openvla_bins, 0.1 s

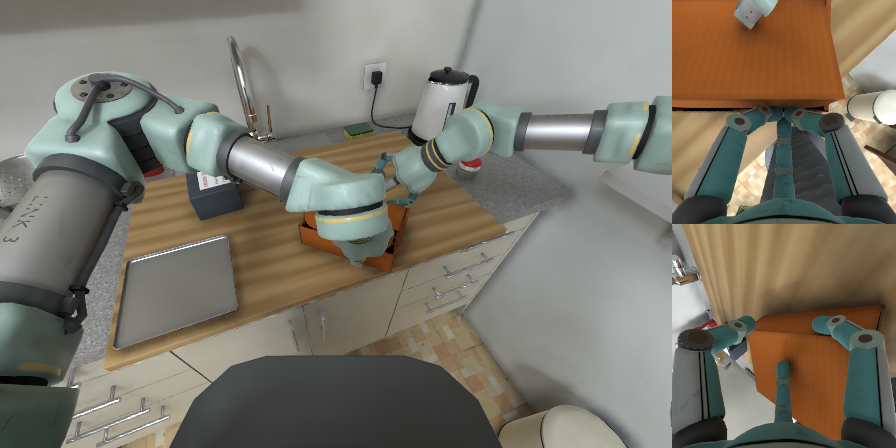R 95 -74 625, -55 32 77, 14 94 -30, 72, tips 0 -44 146, 38 23 146, -38 20 146. L 59 37 525, 19 25 95, 97 -22 -13, 3, tips 0 9 146, 8 -5 147, -9 -5 147. Base. Head 0 47. Camera 526, 0 -68 -73

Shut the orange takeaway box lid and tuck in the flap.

128 128 128 128 128 128 130 128 128 128 128 128 128 128 129 128 128 128 128 128 128 128 10 128 129 128 128 128 128 128 128 128 128 128 128 128 128
